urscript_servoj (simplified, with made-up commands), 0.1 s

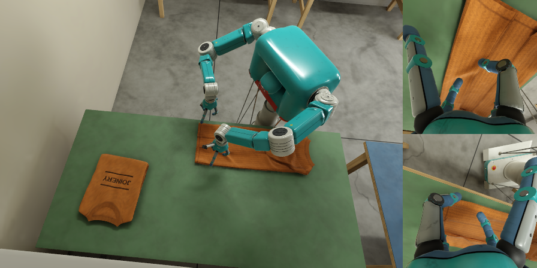R joints 58 29 -60 99 -115 97 127, 417 -97 88, -1 0 -100, -59 81 1, 43, tips 0 -29 123, 96 0 108, 0 28 123, -91 0 113. L joints 96 39 -112 90 -76 54 8, 481 163 94, 0 0 -100, 59 -81 0, 44, tips 0 28 123, 94 0 111, 0 -29 123, -93 0 112. Torso joints 489. Base. Camera 844 613 1353, -22 -41 -88, -91 42 3
right: servoj([1.0050, 0.5102, -1.0387, 1.7231, -2.0121, 1.7013, 2.2109])
right: rq_move(167)
right: set_thumb([0.000, -0.029, 0.123])
right: set_index([0.096, 0.000, 0.108])
right: set_middle([0.000, 0.028, 0.123])
right: set_ring([-0.091, 0.000, 0.113])
left: servoj([1.6742, 0.6873, -1.9596, 1.5650, -1.3348, 0.9485, 0.1396])
left: rq_move(167)
left: set_thumb([0.000, 0.028, 0.123])
left: set_index([0.094, 0.000, 0.111])
left: set_middle([0.000, -0.029, 0.123])
left: set_ring([-0.093, 0.000, 0.112])
set_torso([0.489])
set_base([0.000, 0.000, 0.0000])

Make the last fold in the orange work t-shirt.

right: servoj([1.0388, 0.4654, -1.0582, 1.6387, -2.0173, 1.6747, 2.1197])
right: set_index([0.097, 0.000, 0.108])
right: set_ring([-0.095, 0.000, 0.109])
left: servoj([1.6429, 0.6251, -1.9346, 1.4103, -1.2933, 0.9800, 0.1170])
left: set_thumb([0.000, 0.029, 0.123])
left: set_index([0.097, 0.000, 0.108])
left: set_middle([0.000, -0.028, 0.123])
left: set_ring([-0.096, 0.000, 0.108])
set_base([0.000, 0.000, 0.0001])
